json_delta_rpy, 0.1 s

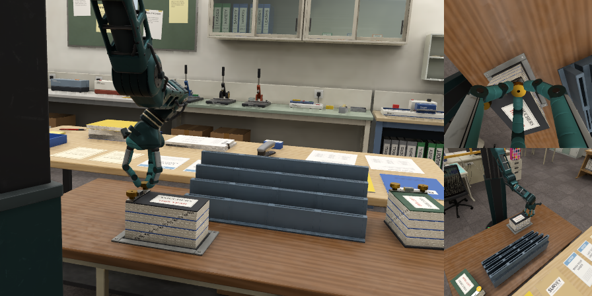R 435 229 131, -1 -2 -100, 80 -60 0, 21, tips 0 -18 152, 17 10 152, -16 9 152. Base. Camera -414 -603 461, 81 56 -19, 58 -82 4

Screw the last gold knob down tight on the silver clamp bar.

{"arm": {"rotation": {"roll": 0.0, "pitch": 0.3, "yaw": -11.3}, "grip": 0.04, "index": {"index_x": -0.1, "index_y": 0.0, "index_z": 0.9}}}
